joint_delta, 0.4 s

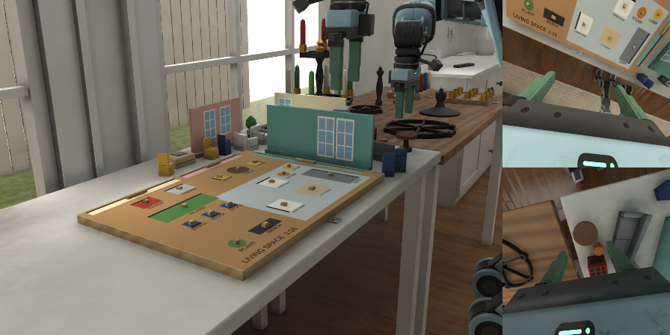R joints 127 40 -109 133 -92 76 -79, 356 -148 113, 0 0 -100, 16 99 0, 72. L joints 9 113 29 122 113 -86 40, 384 377 269, 0 1 -100, 0 -100 -1, 110. Torso joints 406. Base. Camera 142 1289 393, 41 -86 -30, -90 -43 -3

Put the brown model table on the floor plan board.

R449487471500427480545500 L499502500499500501500500
